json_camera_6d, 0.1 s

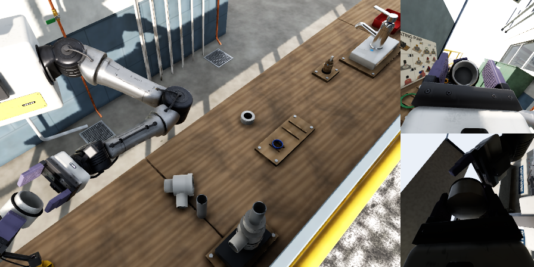R -389 169 643, 67 -74 -2, -21 -22 95, 67. L -348 124 638, -38 36 -85, -75 -66 5, 72. Base. Camera 901, 0 -60 -80
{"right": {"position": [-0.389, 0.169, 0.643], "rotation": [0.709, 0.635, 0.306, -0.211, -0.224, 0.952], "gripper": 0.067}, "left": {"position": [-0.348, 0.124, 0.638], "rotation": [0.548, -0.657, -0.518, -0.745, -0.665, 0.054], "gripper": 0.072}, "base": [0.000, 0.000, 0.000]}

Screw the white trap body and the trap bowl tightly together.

{"right": {"position": [-0.388, 0.168, 0.642], "rotation": [0.717, 0.635, 0.287, -0.193, -0.215, 0.957], "gripper": 0.058}, "left": {"position": [-0.324, 0.109, 0.650], "rotation": [0.421, -0.640, -0.642, -0.771, -0.626, 0.119], "gripper": 0.062}, "base": [0.000, 0.000, 0.000]}
